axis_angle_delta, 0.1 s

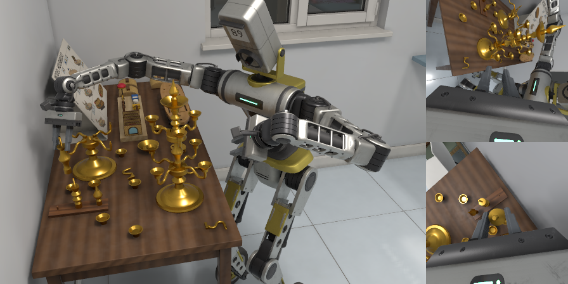R 607 -415 994, 40 24 -88, 49 -87 -1, 33. L 410 185 1136, -13 -79 -61, -66 -39 64, 24. Base. Camera 1221 833 1743, -64 -58 -50, -67 75 -1

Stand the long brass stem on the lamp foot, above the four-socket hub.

right position: -4.1 -1.7 2.9; rotation: 0.04 0.05 1.00 10.9; gripper: 2.3
left position: 0.0 0.0 0.0; rotation: 0.34 0.20 0.92 0.1
base: 0.0 0.0 0.0
